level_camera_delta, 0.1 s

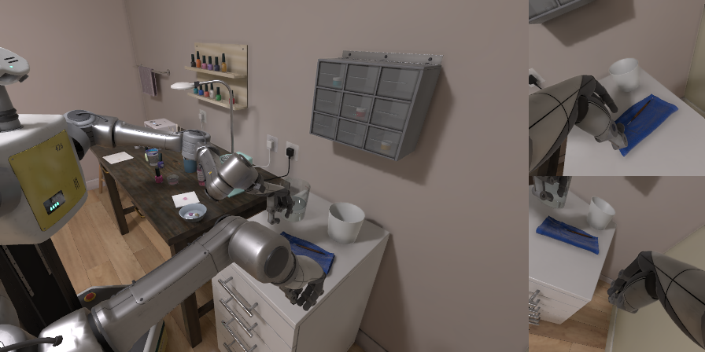R 86 500 377, 0 100 0, 84 0 54, 0, tips 18 45 133, 25 56 136, 6 53 134, -11 56 131. L 72 497 656, 23 96 -17, -76 7 -65, 12, tips 16 -31 123, 18 -71 124, 7 -47 80, -11 -43 71. Camera 603, 1 46 89, 100 -3 0

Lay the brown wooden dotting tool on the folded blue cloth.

R500500500500500500500t500502500i499497499m500500500 L488491500502507504501t500499500i500501500m500500500r500500499
